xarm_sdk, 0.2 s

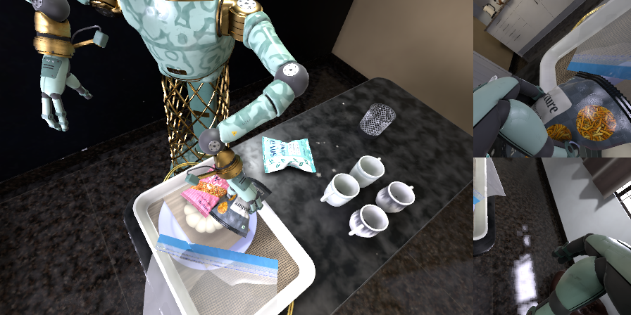R 390 -136 237, 0 0 -100, 100 0 0, 81, tips 13 -10 103, 18 89 104, 3 90 105. L 455 274 73, 2 2 -100, -37 -93 -2, 42, tips 13 -8 104, 18 -62 105, 4 -63 105. Camera 694 272 640, -55 -6 -83, -20 98 6
right.set_servo_cartesian([389.6, -135.8, 236.7, -179.9, 0.1, 90.0])
right.set_gripper_position(850)
right.move_thumb(12.6, -10.3, 103.3)
right.move_index(17.8, 89.0, 104.3)
right.move_middle(3.4, 89.6, 105.3)
left.set_servo_cartesian([455.4, 274.4, 72.5, -178.6, -0.4, -21.5])
left.set_gripper_position(442)
left.move_thumb(12.8, -7.8, 104.4)
left.move_index(17.6, -62.0, 105.1)
left.move_middle(3.8, -62.6, 105.0)

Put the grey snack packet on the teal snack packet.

right.set_servo_cartesian([389.4, -135.7, 236.8, -179.9, 0.1, 90.0])
left.set_servo_cartesian([439.3, 282.1, 102.3, -178.6, -0.2, -21.4])
left.set_gripper_position(409)
left.move_thumb(12.8, -9.5, 104.4)
left.move_index(17.6, -60.4, 104.6)
left.move_middle(3.8, -61.9, 104.9)
